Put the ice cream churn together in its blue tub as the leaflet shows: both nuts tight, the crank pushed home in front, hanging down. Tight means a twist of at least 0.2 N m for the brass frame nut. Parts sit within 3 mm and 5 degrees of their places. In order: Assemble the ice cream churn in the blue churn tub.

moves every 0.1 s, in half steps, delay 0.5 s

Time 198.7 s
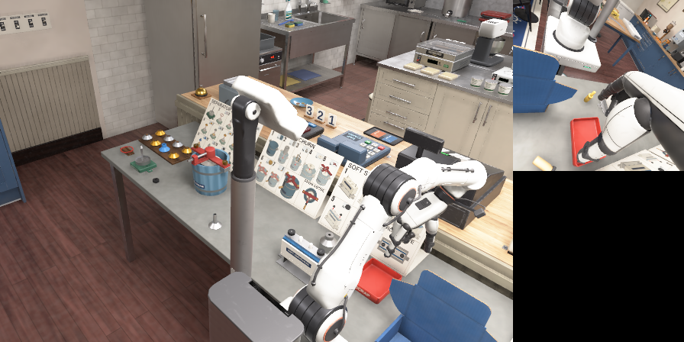C532 R635718502500600500402500482093t522489677i525645678m508562611r486557594l470555585e588629452

R500490497t500509502i500497501
R507484498503500500500t500510502i500496502
R534490504511502502500i500496501
R566504508519504503500i500495501
R590528511526506504500
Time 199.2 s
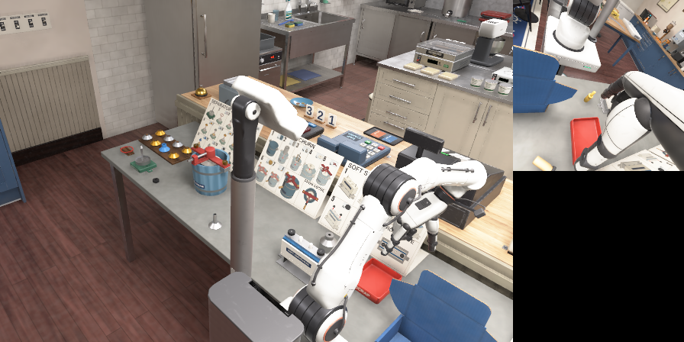C532 R635719502500600500402500482100t522484675i521648676m509562605r486557594l470555585e588629452

R601550513531506504500t500502500r500500499
R600570512530504503500t500513502i500494501m500500497r500501497l501500497
R591582509528504501500t500499500i500505498m500499500r500501500l501500500
R576592509527506500500t500508501i500499500m500500498r500500498l500500499
R560602505524506497500t500493499i500513497m500500502r500500501l500500502
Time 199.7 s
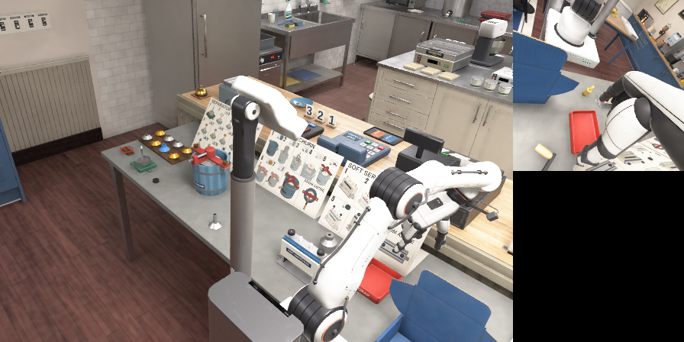C532 R648719505497599513401499485084t522494677i522635680m509562605r486557594l470555585e596634453

R538606502517504496500t500501500i500507499m500500501l500500501
R520598502511502497500t500510501i500496501m500500497r500501497l501501498
R507572501t500524501i500480502m500500495r500500496l501501496
R500544500t500523501i500478502m500500495r500500496
R499518499t499484498i499518496m500500504r500499504l500499503
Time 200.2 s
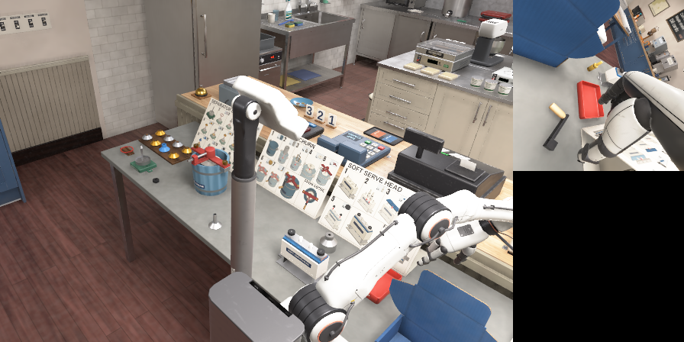C532 R672745509494593537401498489077t522498678i522632681m509562605r486557593l470555584e617653454

Ri499521497m500499505r500500503l500500503
R499498499t500478497i500517497m500500503r500500503l500500503
Ri500511497m500500501l500500501
hold
R496506496
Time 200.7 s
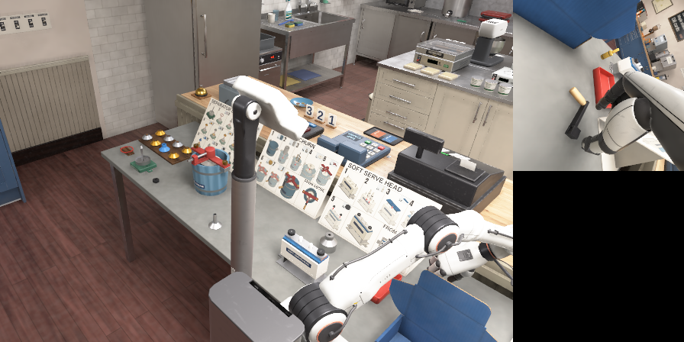C532 R674760510495591540401499489064t521508679i522623682m509562603r486557592l470556583e622661454

R491514492i500509497
R485524487
R482530484501498499500
R484532488
R487532496
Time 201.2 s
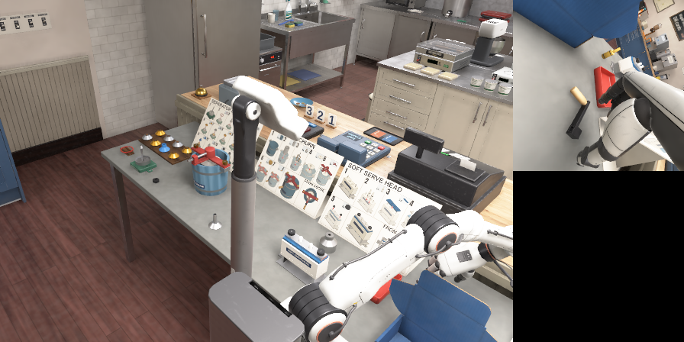C532 R673760510495591540401500489081t521494676i522632681m509561605r486557593l470556585e621660454

R492530503
R495526509
R496516507
R499508504
hold
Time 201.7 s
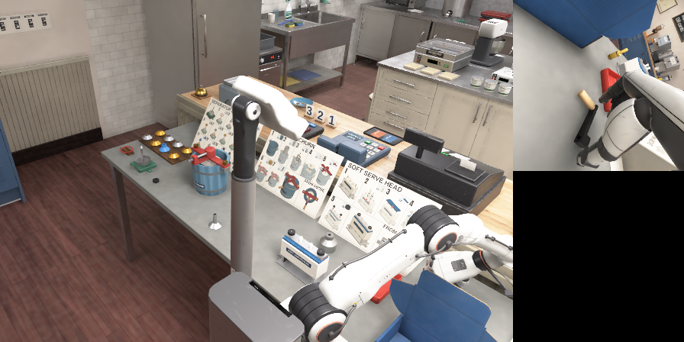C532 R670769507495591541401500489082t521494676i522634680m509561605r486557593l470556585e621660454

hold
Ri500507497
Ri499509496
Rt500504501i499508497
Rt500510500i500497498
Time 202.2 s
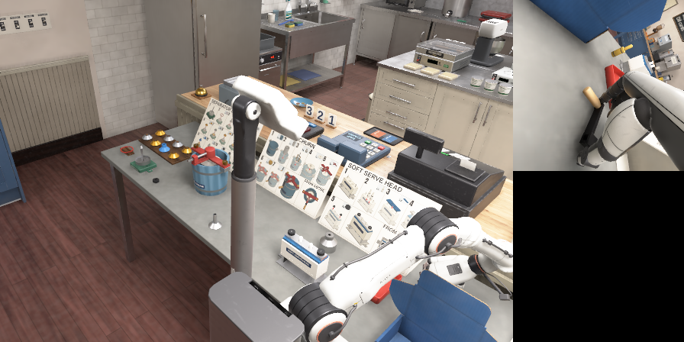C532 R669773509495591541401500488082t521494676i522634680m509561605r486557593l470556585e622662455

Rt500512500i500489500
Rt500510500i500486501
Rt500510500i500486500
Rt500506500i501494501
Rt500520500i501482501m500500496r499501497l501500497
Rt501534498i502469500r500500496
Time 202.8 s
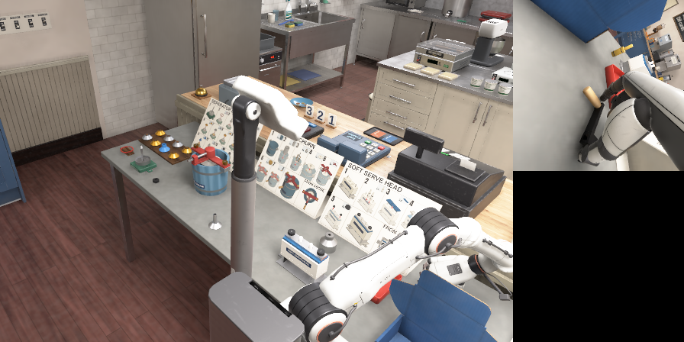C532 R670773509495591541401500488073t522504677i521634678m509561605r486557593l470556585e622662455

Rt502537497i502464498m500500495r500500496l501501496
Rt502538496i502463497m500500495r500500496l501501496
Rr500500496
Rm500500496r500501496l500501497
Rm500500496r500501496l500501497
R499496499
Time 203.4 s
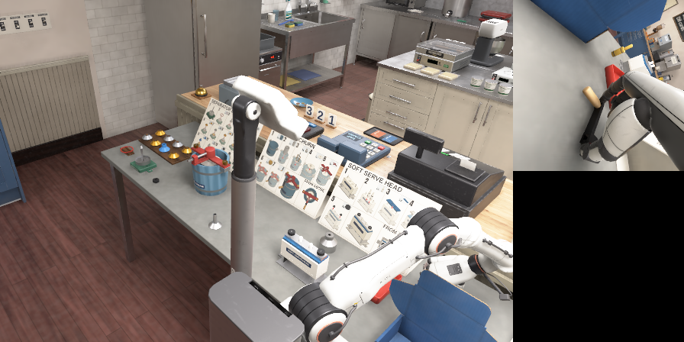C532 R670773509495591541401500489066t521507677i521628678m509562601r486557590l470556581e622662455

R499484499m500500496r499501496l500501497
R499468499
R499446499m500501497r499501497l500501497
R499426499m500502498r500502498
R499416499
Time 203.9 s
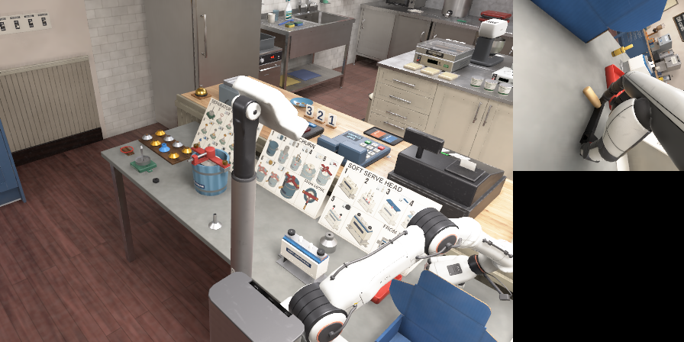C532 R670773509495591541401500488066t521508677i521628678m509562594r486558584l470558576e622662455

R497416500
R497420500
R499426501
R500446500
R500468500
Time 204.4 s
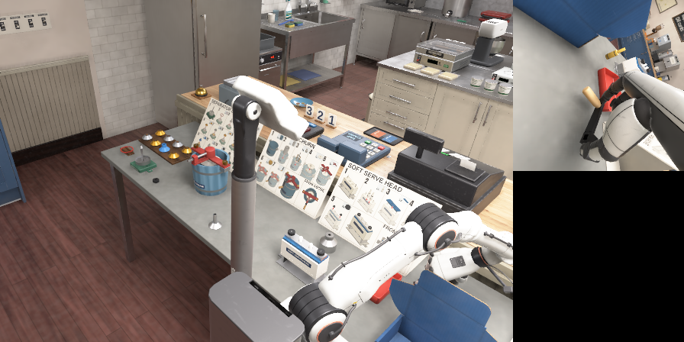C532 R670760509496591541401501489067t521508677i521628678m509563590r486560580l469559573e618655453

R499486499
hold
hold
hold
B500504500
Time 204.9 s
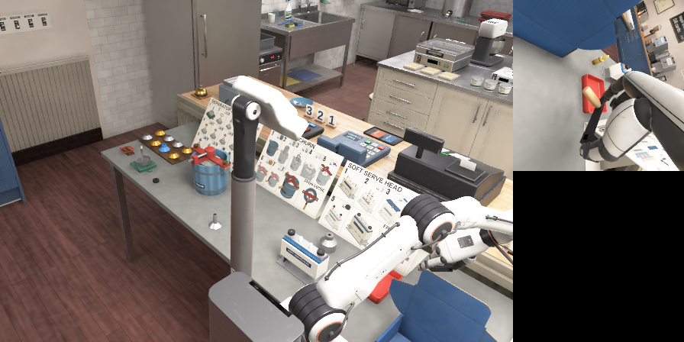C532 R669741509496591541401500489067t521508677i521628678m509564590r486560580l469559572e615650451

B499511500
B498518500
B498525500
B498532500
B497539499
B496546499
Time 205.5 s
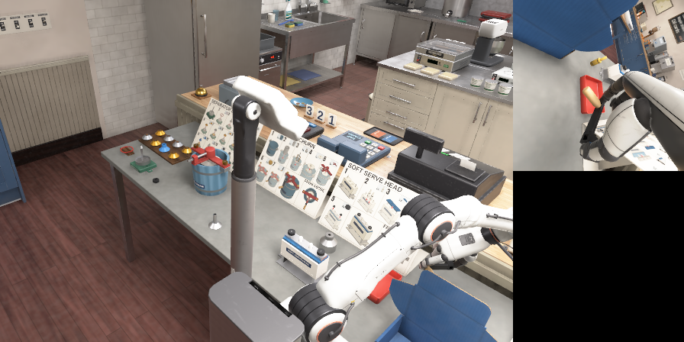C532 R669741509495591541401500488067t521508677i521628678m509564590r486560580l469559572e613650453

B496551500
B496556500
B496561499
B495564499
B495566500
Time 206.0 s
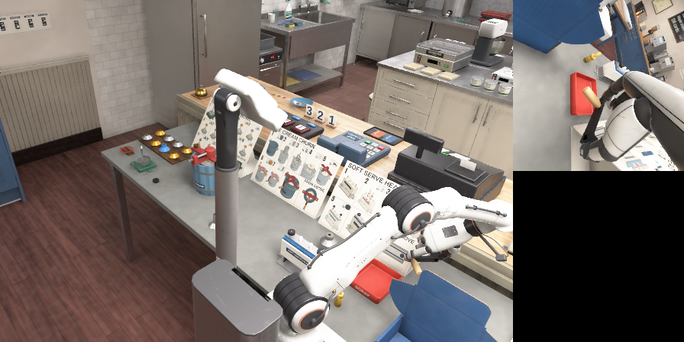C532 R656741521495591541401500489067t521508677i521628678m509564590r486560580l469559572e599650466

B495568500
B494569499
B494570499
B495570500
B495569500
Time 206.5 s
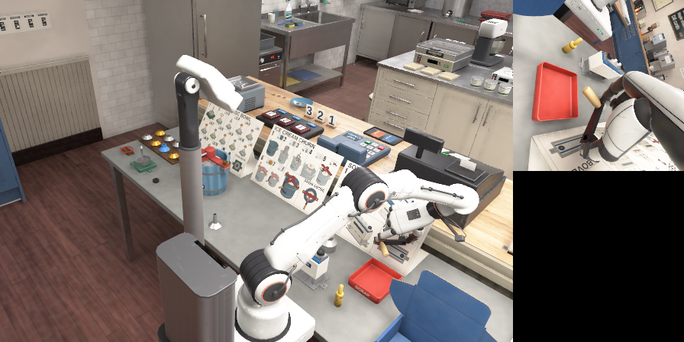C532 R632741543495591541401500489067t521508677i521628678m509564590r486560580l469559572e574650489

B495566499
B495565499
B495561500
B495557500
B496550499
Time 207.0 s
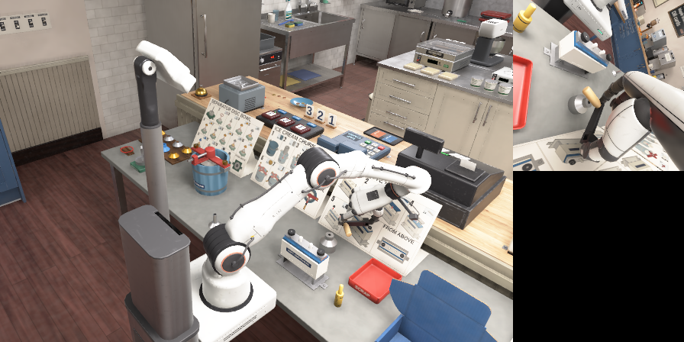C532 R604741569496591541401500489067t521508677i521628678m509564590r486560580l469559572e546650515

B497544499
B497539500
B497533500
B498526500
B499519500
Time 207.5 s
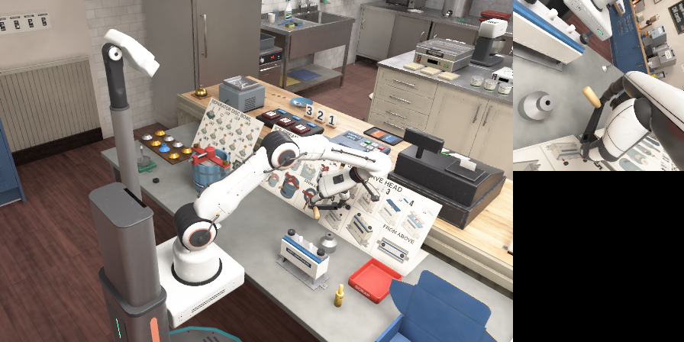C532 R579741592496591541401500489067t521508677i521628678m509564590r486560580l469559572e522650537

B499512500
hold
hold
hold
hold
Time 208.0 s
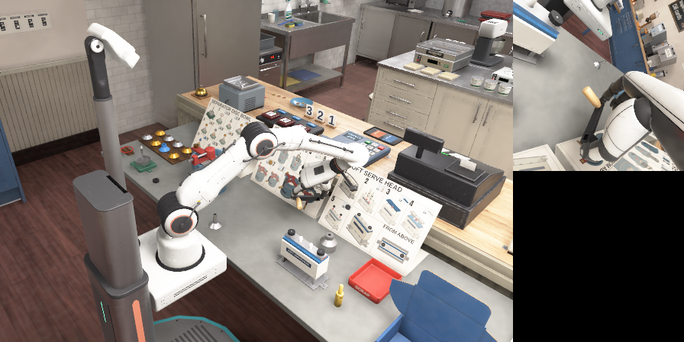C532 R565741604496591541401500489067t521508677i521628678m509564590r486560580l469559572e510650548

hold
R496494496
R490488491501496499500
R462482477507478495500
R431480466514458491500
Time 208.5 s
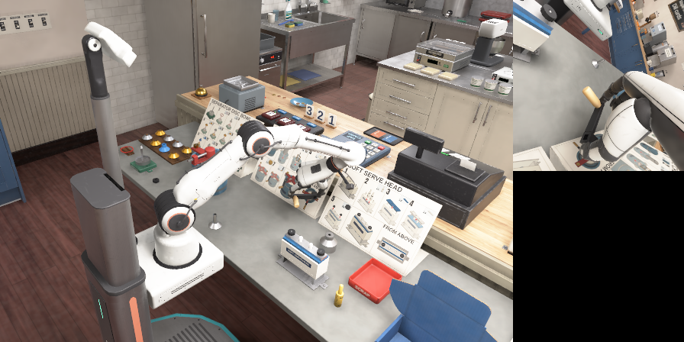C532 R564741605496591541401500489067t521508677i521628678m509564590r486560580l469559572e509650549

R414482467518442489500
R409484470519432490500
R408488477519428493500
R405490480520428496500
R404492485518428500500
